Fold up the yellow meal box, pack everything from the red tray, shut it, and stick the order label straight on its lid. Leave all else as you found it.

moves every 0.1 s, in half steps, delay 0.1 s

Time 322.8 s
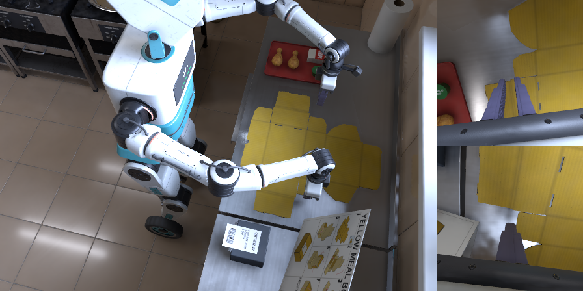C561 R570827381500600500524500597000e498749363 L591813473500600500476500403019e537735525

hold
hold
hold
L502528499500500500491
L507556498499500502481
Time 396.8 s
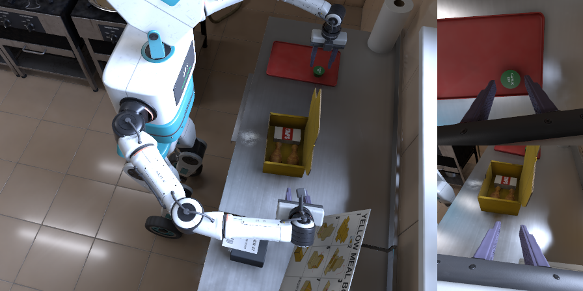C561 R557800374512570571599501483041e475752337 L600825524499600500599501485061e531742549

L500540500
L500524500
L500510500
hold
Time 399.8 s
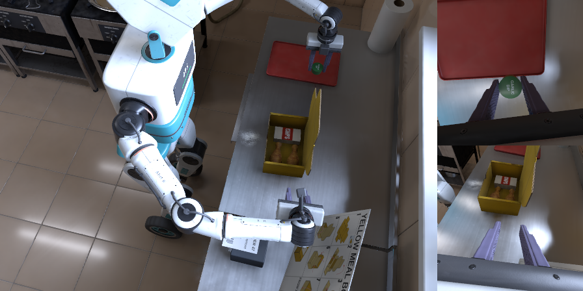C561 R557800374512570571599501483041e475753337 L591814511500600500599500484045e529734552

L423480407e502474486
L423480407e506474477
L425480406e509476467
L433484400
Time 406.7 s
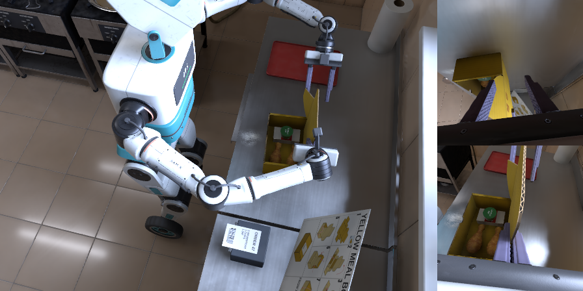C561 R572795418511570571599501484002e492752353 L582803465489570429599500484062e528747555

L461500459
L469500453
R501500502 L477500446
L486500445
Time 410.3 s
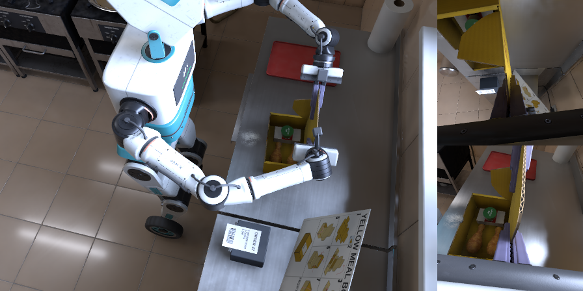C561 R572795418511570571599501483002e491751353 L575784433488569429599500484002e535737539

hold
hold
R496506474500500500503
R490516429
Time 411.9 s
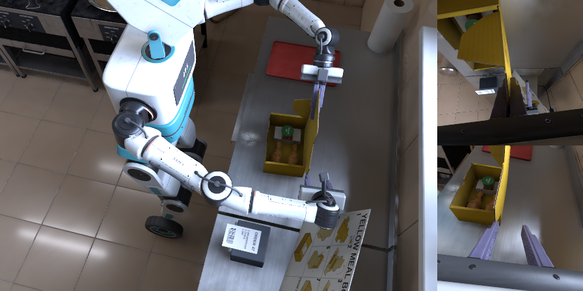C561 R574803387512570571599500483060e493753356 L575784434488570429599500484002e535737539

R465500553502500501500
R473498565
R486496569
R499496568
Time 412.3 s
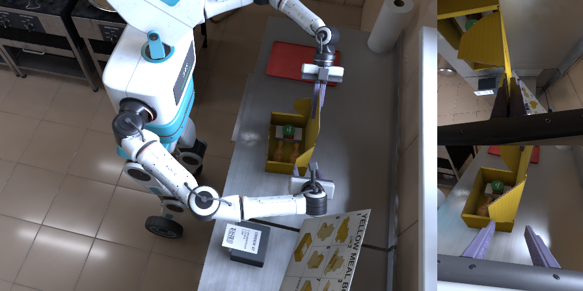C561 R567804396510571570599501485063e485754346 L576784434490570429599499486002e535737539

R506498566
R515500560502502501490
R529500553
R527500540500500500460
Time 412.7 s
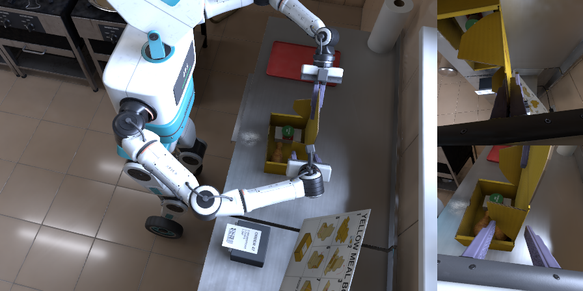C561 R569803412511570571599501484062e489755351 L575784433489570429599500484002e535737539

R514500518500500500460
R504500501501502498463
hold
hold
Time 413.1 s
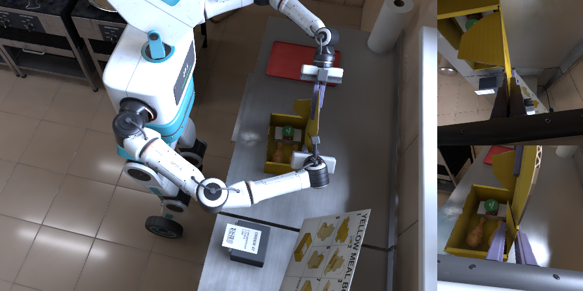C561 R571803416511570571599501484013e490755352 L575784433489569429599500484002e535737539

hold
L499500502499502502516
hold
hold
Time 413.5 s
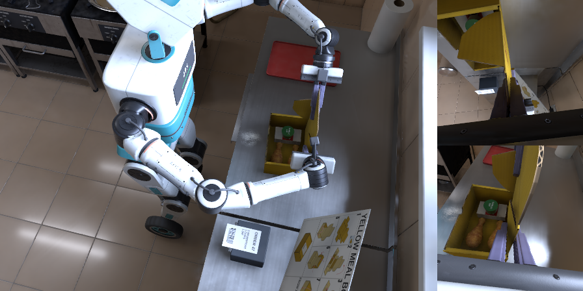C561 R571803415512570571599500484013e490755352 L575784433488569429599500484002e535737539

L498500499500500500500
hold
hold
L502474501498500493513
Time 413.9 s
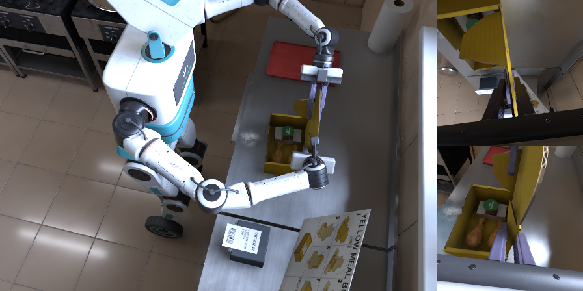C561 R571803415512570571599500484013e490755352 L575784433489569429599500484018e535737539

L501428498491502481500
L501394496487502472513
L501388496486500467500
L505394489486500467504
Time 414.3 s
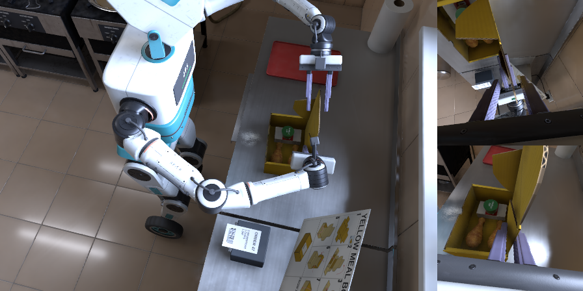C561 R571803415511570571599500484013e490755352 L575764432501564423597479484044e532731545

L511406482490500466500e488460507
L530434471495500465500e498468485
L559472457494500467500e512492464
L562520452496500476500
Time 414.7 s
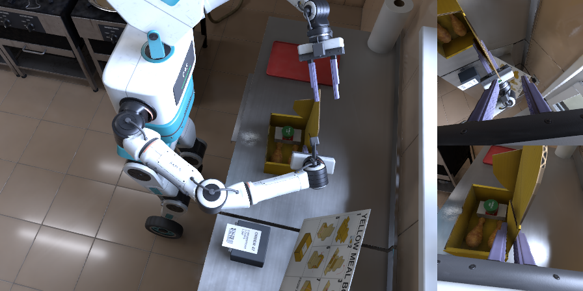C561 R571803415512570571599500484013e490755352 L580750427515558420589457486048e530725545

L531568454
L492576461499500504503
L465552468501500519500
L453530482504500532500
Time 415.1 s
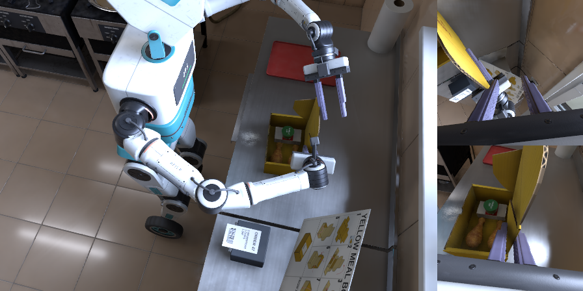C561 R571803415512570571599500484013e490755352 L584762418517557420588454486048e534730537

L447526496508500541500
L450534503508500541500
L455540505507500537500
L464550505506500531500
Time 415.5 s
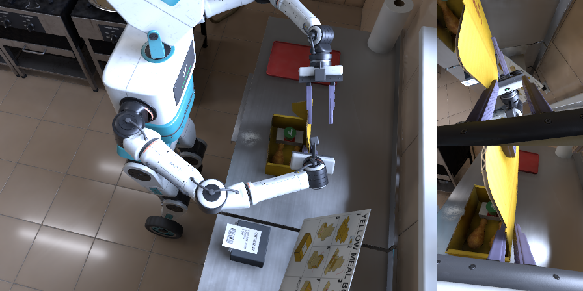C561 R571803415512570571599500484014e490755352 L573767417499563422598484486050e535731534

L468562504506502526500
L476562504505502520500
L482558504505502512500
R494498498499500502527 L491542504e502512501
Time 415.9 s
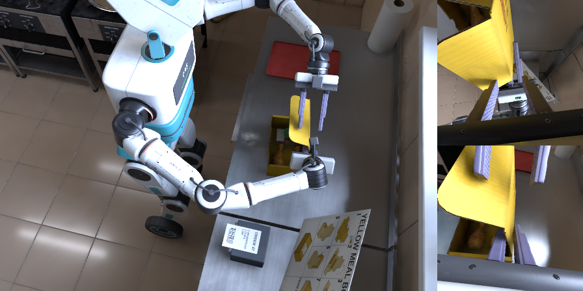C561 R571804415512570571599500484014e490755352 L568777417488564424599499484051e536736533

R481498493 L495524505502500501500e498500506
R472498474499500502533
R473498445
R484500426501500502507
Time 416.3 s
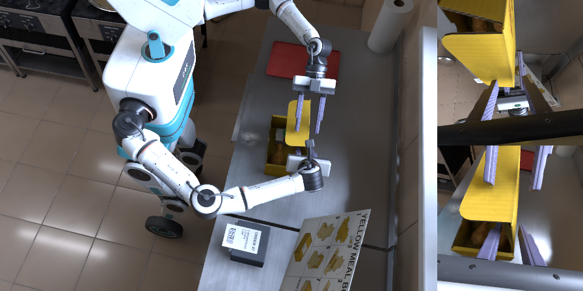C561 R567803411512570570599500483045e487755348 L566780418487564424599501484051e536737534

R496504420 L504508501
R514506440500498500467
R539508469
R558510492
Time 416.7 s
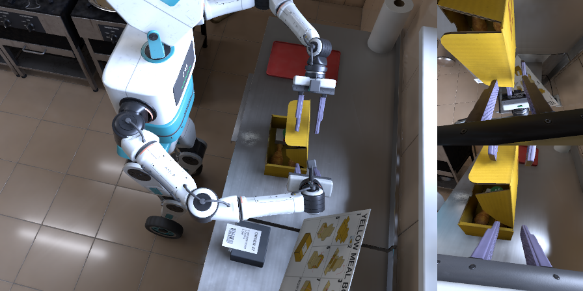C561 R570804396512569571599500484023e487755349 L566780418487564424599501484051e536737533

R558510499
R535506501
hold
hold
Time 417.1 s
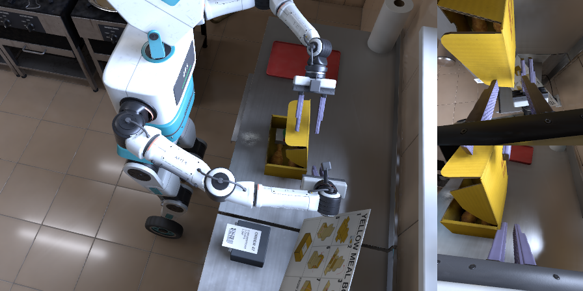C561 R578805396511569571599501484014e496754360 L566780418487564424599501484051e536737533

hold
hold
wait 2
R502502499
hold
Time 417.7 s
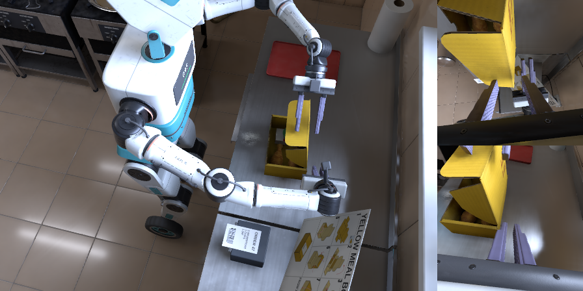C561 R578805396511570571599500484014e496754360 L566780418487564424599501484051e536737533

hold
hold
R510536525 L495512503
R517572552500502500497 L488518505
R516586566 L486520507
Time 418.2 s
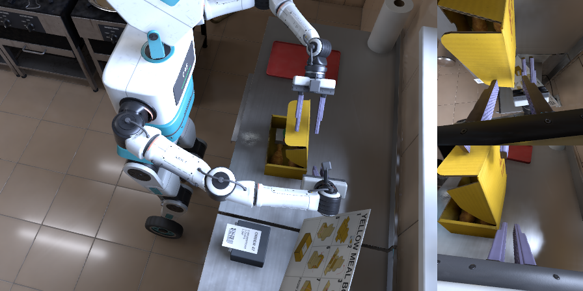C561 R579811400511570571599500484014e498758365 L565781418488564424599501484051e536737535

R510580565 L484520506502502501500
R502568556 L484518504
R497552545 L484520504
R496530524 L476532506
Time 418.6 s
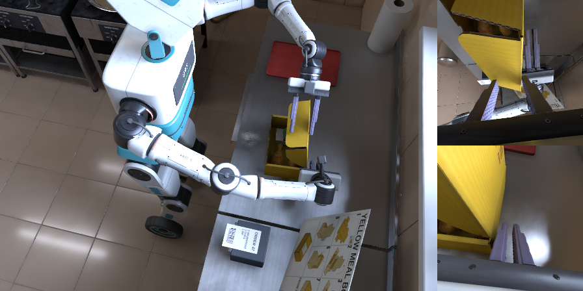C561 R580827413512570571599500483011e498766370 L562784419487564424599501484051e535738537

L469544508501500496500
L466550510501500488500
L466554510499500479500
L471552509497500470500
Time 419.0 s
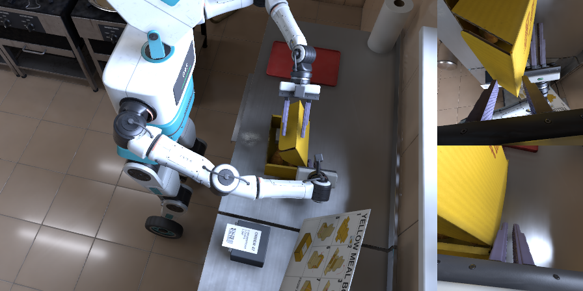C561 R580829415512570571599500483011e498767370 L555790420490564424599497484052e535739540

R502500501 L473550507497500466497
L482538506497500472500e495466503
L489528503498500483500e498464491
L493524502499500487500e499456481
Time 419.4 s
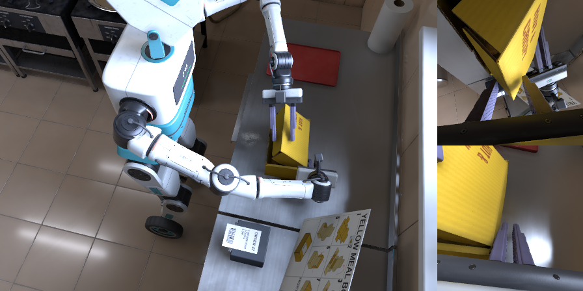C561 R580829415512570571599500483011e498766370 L549799421505561421595472485051e533733543

L493526504501500488500e499464481
L493526504501500488505e501496496
L489526503502500499504e502490486
L482528499504502516500e498436444
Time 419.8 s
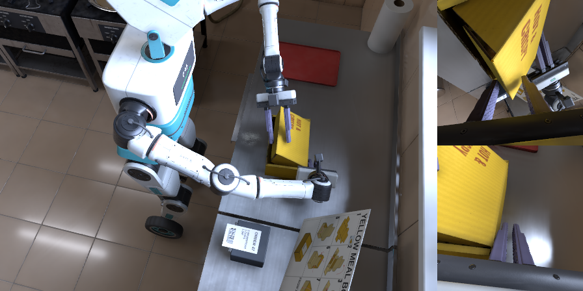C561 R580829415512570571599500483011e498766370 L547803421510559420592463485050e533729541

L487524501505500522512e487392406
L499514502505496522500e484408413
L496514507506498524500e488452445
L494512507506500524500e495484470
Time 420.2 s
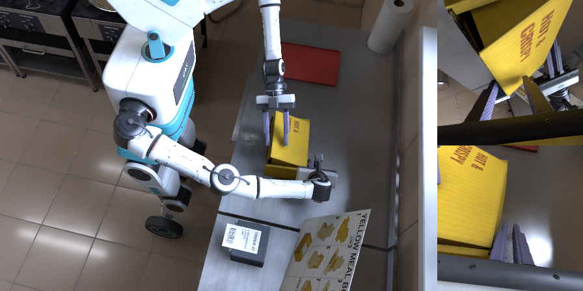C561 R580829415512570571599500483011e498766370 L545807421501562421596478484054e531712525

L493510502507500522500e501498482
L494512500506500524500e504506485
L496520501505500535500e511522482
L499528502506500539500e514530479
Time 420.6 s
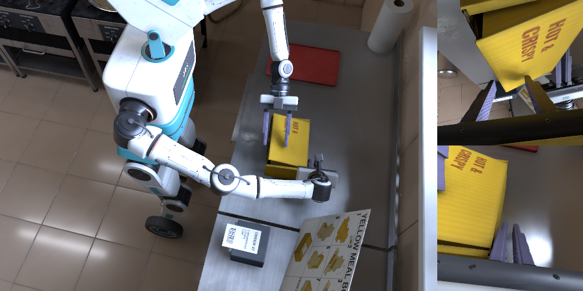C561 R580829415512570571599500483011e498766370 L544809422491564424598494483062e531713523

L502520501506500524500e510524486
hold
L498502499
hold
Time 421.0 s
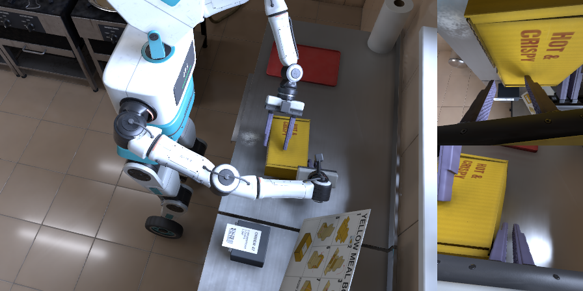C561 R580829415512570571599500483011e498767370 L543812422479564426598512483062e533717520

R501490496500500500503 L502496501
R504446486 L502474501
R503404474502500501505 L504454499500500494497
R487396462505504503500e483452448 L512460501501504473500
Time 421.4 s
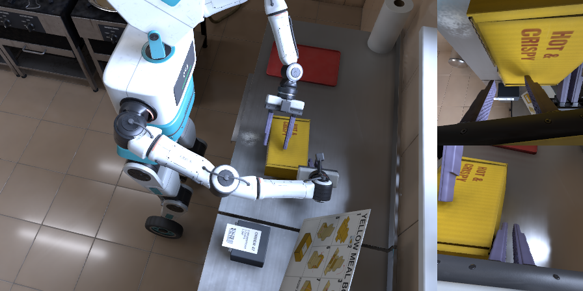C561 R581821413512570571599500483016e498761365 L544809422480564426598512483062e531713520

R468414450510510509503e458464425 L522476504501506455494
R443444435519518513500 L524486502501506449500e486474515
R424466426525522517503 L526490503501506449497e490482516
R417474422528524518500 L526492503501508449500e496498522
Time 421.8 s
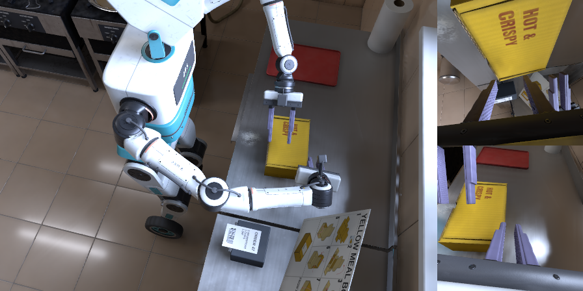C561 R573805403514565575597508475019e489757351 L548804423496568427597484480056e528707523

R415476424528524518504 L526492505501508449497
R415476424528524520500 L525492507501508449500e508528539
R417476422528524520503 L525488507503510449497e512538542
R417478422528524520500 L525488509507512450500e511538538
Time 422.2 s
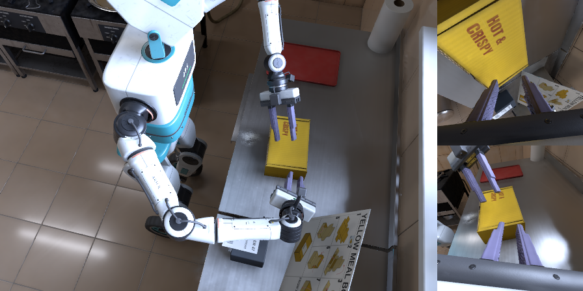C561 R553799383523549584586530459029e459760330 L554802424521565427578444473047e529712532

R417482422529524522500 L524490510509516451496e508534531
R415490424532524527500 L524490512512520454500e503518521
R415500424535524532500 L525492515517524459496e497498510
R416510426538522537500 L522494518524528465500e487468493
